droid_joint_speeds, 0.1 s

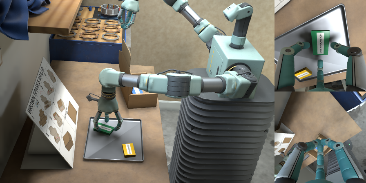R joints 128 36 -98 80 -111 119 -8, 553 -229 1160, 26 6 -96, -95 -19 -26, 0, tips 0 -6 146, 7 5 147, -7 5 147. L joints 105 30 -117 65 -98 94 -83, 619 263 886, 0 0 -100, 9 -100 0, 65, tips 0 41 147, 35 -20 147, -35 -20 146. Torso joints 272. Base. Camera 618 1448 1787, -8 -85 -52, -100 5 8

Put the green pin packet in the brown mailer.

[0.00, 0.00, 0.00, 0.00, 0.00, 0.00, 0.00, 1.00, 0.000, 0.000, 0.000, 0.000, 0.000, 0.000, 0.000, 0.000, 0.000, -0.05, 0.00, 0.01, -0.01, -0.01, -0.05, 0.02, 0.57, 0.000, 0.000, 0.000, -0.013, 0.004, -0.005, 0.013, 0.004, -0.005, 0.000, 0.000, 0.000, 0.00]
